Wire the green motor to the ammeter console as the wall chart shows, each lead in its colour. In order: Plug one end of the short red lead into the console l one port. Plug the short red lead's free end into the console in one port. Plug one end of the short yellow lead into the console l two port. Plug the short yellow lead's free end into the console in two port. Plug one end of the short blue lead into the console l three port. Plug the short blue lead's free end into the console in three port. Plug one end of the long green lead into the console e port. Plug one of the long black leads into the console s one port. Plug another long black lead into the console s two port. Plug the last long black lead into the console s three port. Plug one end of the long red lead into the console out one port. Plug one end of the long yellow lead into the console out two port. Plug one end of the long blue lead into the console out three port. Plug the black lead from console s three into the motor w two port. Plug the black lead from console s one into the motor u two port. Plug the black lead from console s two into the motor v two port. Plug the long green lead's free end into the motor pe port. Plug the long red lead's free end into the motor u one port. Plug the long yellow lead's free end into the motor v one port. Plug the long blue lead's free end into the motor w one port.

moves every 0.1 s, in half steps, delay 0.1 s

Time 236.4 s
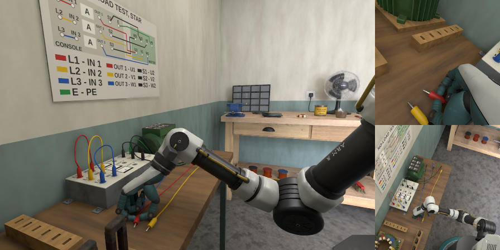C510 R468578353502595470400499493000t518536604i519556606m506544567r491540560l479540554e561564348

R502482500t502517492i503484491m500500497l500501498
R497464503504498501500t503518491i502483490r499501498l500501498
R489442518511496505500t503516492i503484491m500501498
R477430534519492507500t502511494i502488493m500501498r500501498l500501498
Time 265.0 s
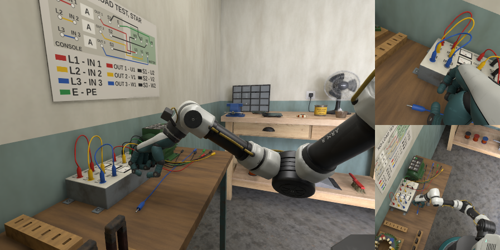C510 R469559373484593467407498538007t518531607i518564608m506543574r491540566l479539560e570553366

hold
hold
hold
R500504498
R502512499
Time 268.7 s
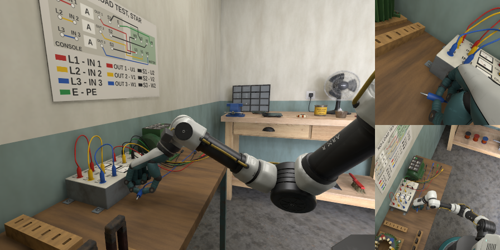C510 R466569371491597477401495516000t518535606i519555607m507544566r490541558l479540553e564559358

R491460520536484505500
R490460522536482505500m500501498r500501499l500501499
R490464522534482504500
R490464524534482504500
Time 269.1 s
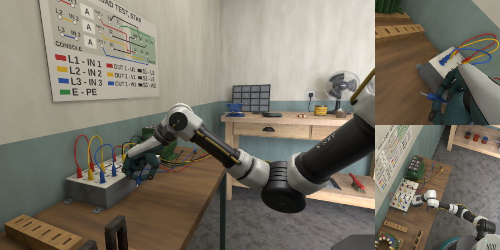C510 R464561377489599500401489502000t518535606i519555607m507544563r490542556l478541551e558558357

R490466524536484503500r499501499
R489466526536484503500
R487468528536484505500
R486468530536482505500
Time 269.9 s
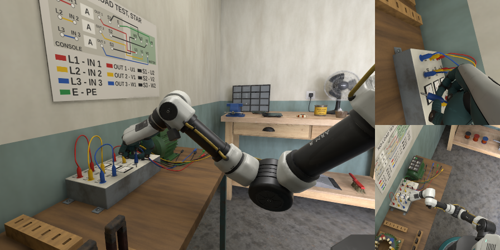C510 R458550391479587544404490473000t518535606i519555607m507545562r490543556l478541551e551555356

R481486545536482505500
R479494550534484504500
R478502556532484504500
R479508550528488505500
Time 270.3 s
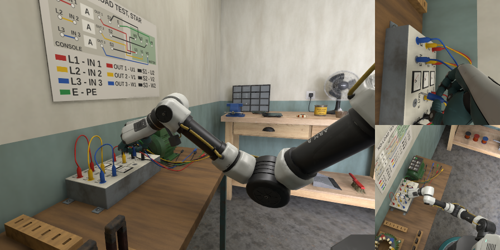C510 R453548402470574561409496459000t518535606i519555607m507545562r490543556l478541551e550554357

R484508541520490503500t502509495i502492495
R492506523512494503500t502508496i502493496
R498500510506498501500
hold
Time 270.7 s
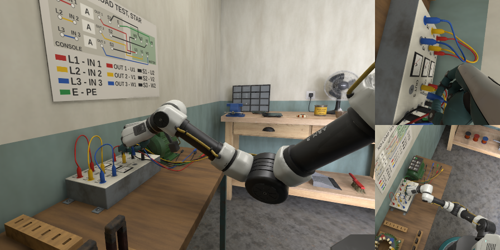C510 R450550410465565567411500454000t519535606i520556607m507545562r490543556l478541551e550553359

hold
hold
R500502500493500502500
R498508501489500503500
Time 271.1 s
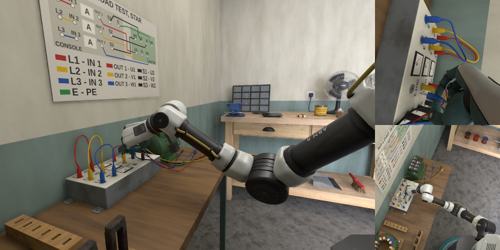C510 R450550410465565567411500454000t519535606i520556608m507545562r490543556l478541551e550553359

R497510505487500503500
R497510503487500503500
R498510501
R500510498
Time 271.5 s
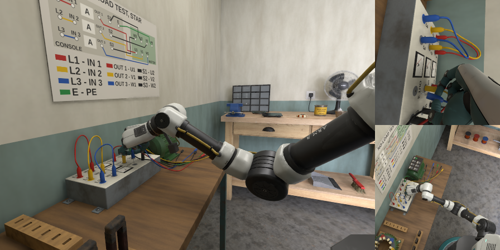C510 R449553411463570561411493454000t519535606i520556608m507545562r490543556l478541551e551552361

R501508496
R503506497
R503504495
R506502493t502510495i500490494
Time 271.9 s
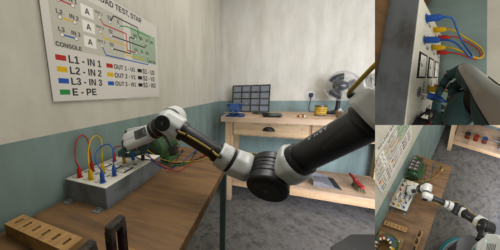C510 R449555411463570561411493454000t518535605i520556607m507545562r490543556l478541551e551552360

R506502491t503512494i501489493
R507502489t503514493i502488493
R507502489t503516491i503486491
R506500491501500502500t503518490i503484490
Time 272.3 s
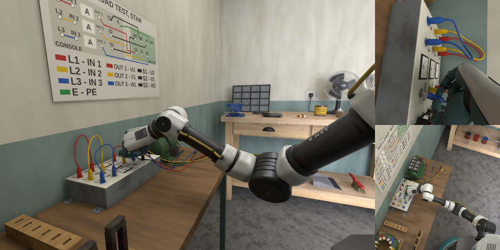C510 R450555410463570561411493454000t518535606i520556607m507545562r490543556l478541551e552553360

R507500489517500508500t503518489i502483488
R508498485533502516500
R508500483542504523500t504518489
R508500485542504523500
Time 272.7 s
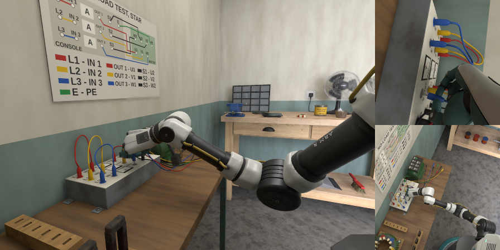C510 R451554409458554573411493454000t518536606i519556607m507545562r490543556l478541551e558559356

R505502489528502513500
hold
R501500496
hold
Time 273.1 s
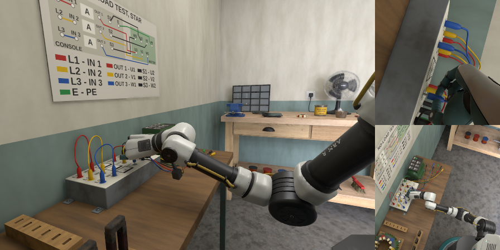C510 R451554408456542579411494454000t518536606i519556607m507545562r490543556l478541551e561562352

hold
hold
R501504496t505524484i505478483
R503510497t505525482i505477482
R503514497t505527481i506476481
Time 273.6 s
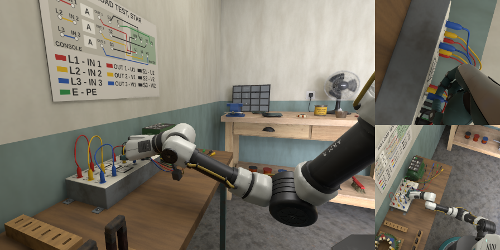C510 R451555408456542579411494454000t518536606i519555607m507545562r490543556l478541551e561562352

R503516497t504521487i504481487
R503512497500500500500t501508496i501493496
R503504497t500498500i500501500
R503496497t501496500i500503500
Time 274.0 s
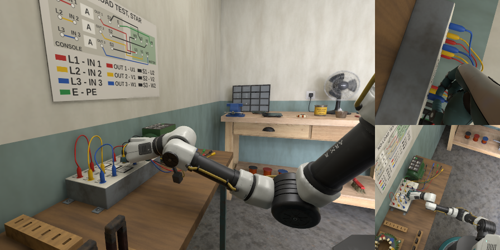C510 R452556407455541579412493454000t517536606i519556608m507545562r490543556l478541551e562563351

R502488499t501495501i500503499
R502478499495500495500t501497500
R502468500493500488500t500501500i500501500
R502464500489500485500
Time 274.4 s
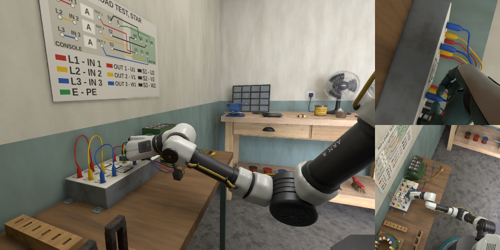C510 R452555407457545578411495454006t518531606i519559607m507545562r490543556l478541551e561562352

R502466500489500485500t499505500i500496501m500499512r500498510l501498508
R502474499492500490500t499505500
R500484498t500504500i501495500
Ri501495499r500500503
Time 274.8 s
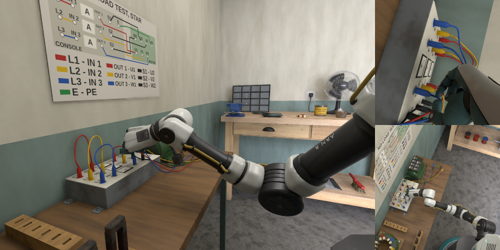C510 R452550408461553575411500454000t517536606i519556608m507543573r490540564l479539558e556558355

R500494498t500502500i500495499l500500501
Rt500502500i500495499
R502498499t500503500i501495499
R502506499t500504500i501495498
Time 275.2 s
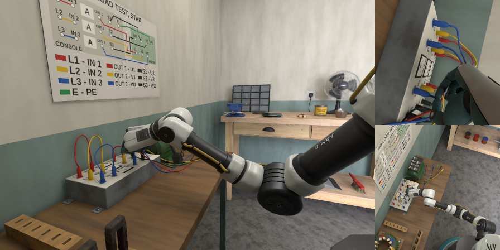C510 R452550408461553575411500454000t517537607i519553609m507544574r490540566l478539560e556558356

R502512499t500505499i500499499
R500520498t501505497i501495497
R499530498t502515490i503485489m500500497r500500498l501500498
R496536499t505524482i506477481r500500497
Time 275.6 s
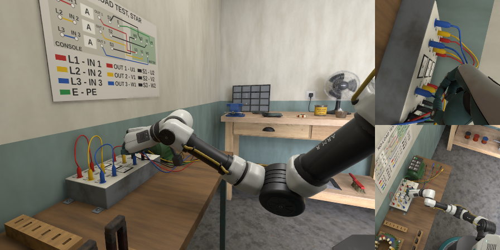C510 R452551408460552576411499454000t517539607i519552608m507544574r490540566l478539560e556558355

R496540501t506526479i506475478m500500497l501500497
R500542502t506524482i505478480m500500497r500500497
R499550504i506478480m500500497r500500497l501500497
R500556506m500500497
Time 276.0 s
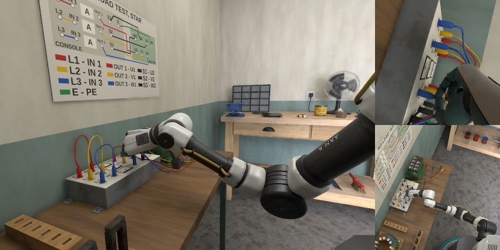C510 R451552408459551576411498454000t515542604i520549606m507544570r490540562l479539557e556559354

R501560504i506477480m500500497r500500497l500500498
R501560504496500493500m500500497l500500498
R501560502m500500497r500501497l500500498
Rm500500497l500501498
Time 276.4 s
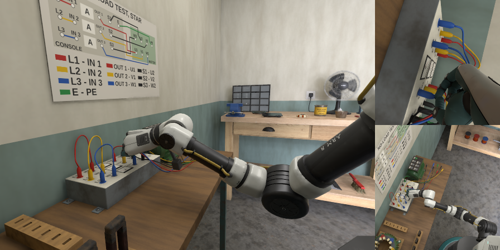C510 R451552408459550576412498453000t515542604i520550606m507544566r490540559l479539554e556559354

Rr500501498
Rm500501498r500501498l500501499
Rl500501499
Rr500501499
R500554502t507521485i505480483r500501500
R500546500t504509494i502492493m500499504r500500503l501499502
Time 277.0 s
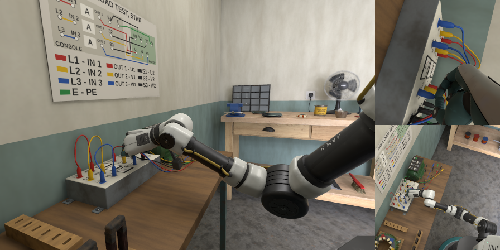C510 R451552408459550576412498453000t515542604i520550606m507545563r490542556l478541551e556559354

R500530498t503495501i499507500m499499509r500498508l501498506
R501510494t503488504i498513502m499499507l501498507
R503496486t504486505i498515503
R506488477t503488503i498513503m500500502r500500502l500500503
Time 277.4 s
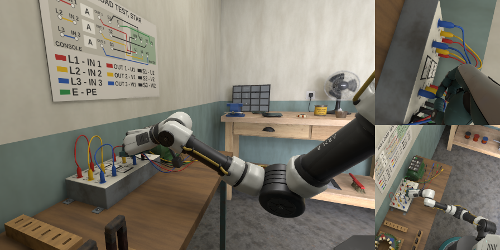C510 R452554408461554574411500454001t517535606i519558607m506544571r490540564l479539557e556559355

R511472472t500497500i499504501m500500502r500500502
R517472471500502500500t499501499i500499500m500500502
R519470480494506500500t499503499m500500502
R519474490485510501500m500500502
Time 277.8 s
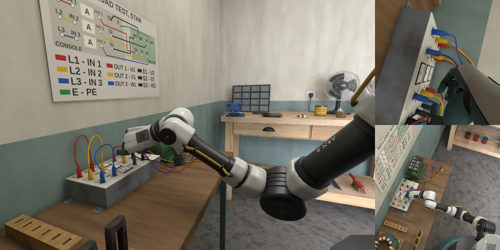C510 R454548403462554575411499455009t517530607i518564608m506543573r490540566l479539559e556560353

R522480501479516503500
R525490508473520502500
R529496509468524502500
R528496511467524502500
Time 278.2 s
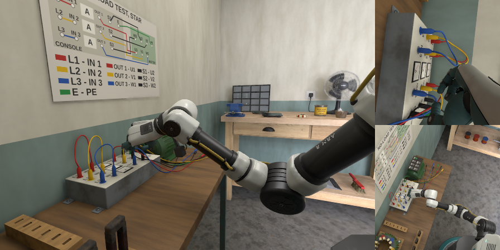C510 R458547404469565569406492466008t517531606i518564608m506543574r490540566l479539559e558558356

R528498511468524502500
R526496513469524501500
R526498511469524501500
R526496511468524502500
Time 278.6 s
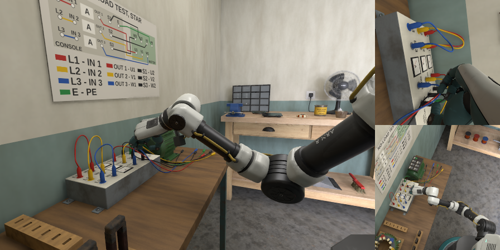C510 R465547406480581555402484488008t517531606i518564608m506543574r490540566l479539559e561554363

R528496511468524502500
R526496511469522501500
R523496508475520502500
R516496504481514501500
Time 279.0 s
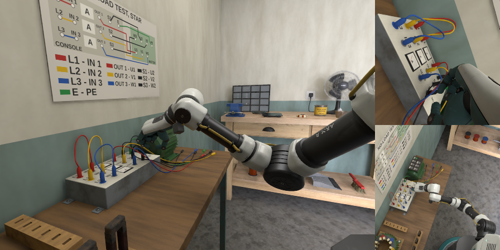C510 R470548408486590541402482505008t517531606i518564608m506543574r490540566l479539559e564550368

R510496500489508501500
hold
hold
R500498498
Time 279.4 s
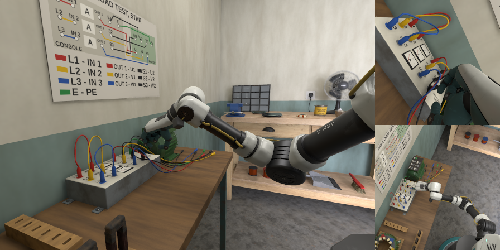C510 R471548408487592536402482512008t517531606i518564608m506543574r490540566l479539559e567547371

hold
B500499499
B502493494
B505481484
B508467472
B510456462
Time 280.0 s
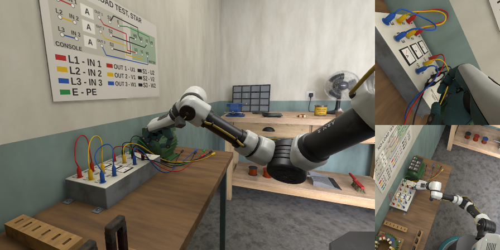C510 R474547413488592537403482513008t517531606i518564608m506543574r490540566l479539559e569548374

B512448455
B512444452
B512444452
B511448455
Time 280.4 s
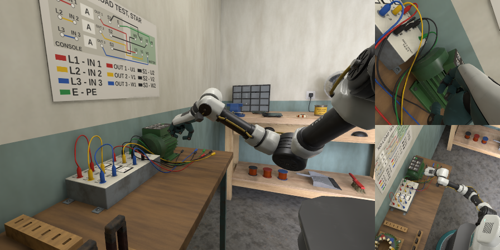C510 R495548448493593537405482526008t517531606i518564608m506543574r490540566l479539559e585547396

B510456461
B507467471
B505480482
B502492493
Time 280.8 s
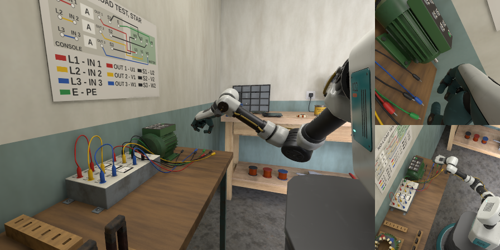C510 R519548476497593538409482536008t517531606i518564608m506543574r490540566l479539559e601548414

hold
hold
hold
hold
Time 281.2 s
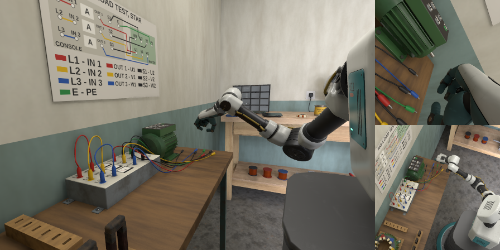C510 R521547477497592538409482537008t517531606i518564608m506543574r490540566l479539559e602548415

hold
hold
hold
R496512491
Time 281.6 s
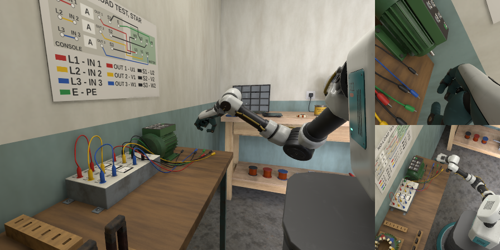C510 R521548478497592538409482537008t517531606i518564608m506543574r490540566l479539559e603548416

R491532487
R484560482
R479576478
R481568479500500498500
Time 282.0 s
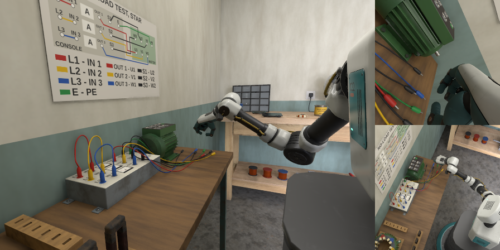C510 R519555476497592538409482537008t517531606i518564608m506543574r490540566l479539559e601552412

R488546483
R494520490
hold
R500496498
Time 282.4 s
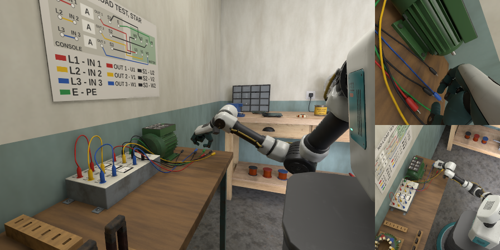C510 R516566473498593538409483537008t517531606i518564608m506543574r490540566l479539559e598558405

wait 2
Rt504502501i500502501m500500501
Rt524513502i498519508m500501514r500500505l500500501
Rt542530495i498549507m498530546r498509535l500499513
Rt543546482i506568492m497582544r494551554l493521540
